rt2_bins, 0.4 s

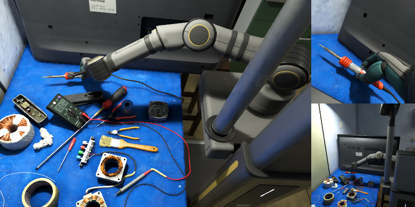R 203 626 51, 1 33 -94, 98 19 7, 13, tips 13 27 104, 17 53 105, 3 52 106. Camera -411 410 813, 55 -7 -83, 2 -99 10

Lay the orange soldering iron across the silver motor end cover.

0 116 87 171 125 131 160 254 128 128 128 128 128 128 128 128 128
